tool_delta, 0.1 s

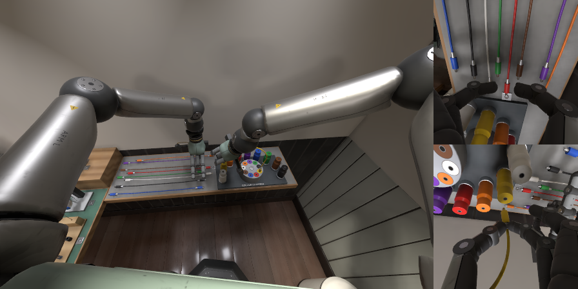R 37 509 421, -20 86 47, -91 1 -41, 1, tips 0 -8 144, 23 41 147, 0 10 146, -23 41 147. L -90 602 451, 1 99 -10, -8 10 99, 21, tips 0 20 129, 23 -102 129, 0 -19 131, -23 -103 129. Base. Camera 1513, 0 72 69, 100 0 0

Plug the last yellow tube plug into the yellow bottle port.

R507499509489506507499t500505498i500500500m500490496r500500500 L499500500500500500499t500500500i500501500m500500500r500500500 B500500500
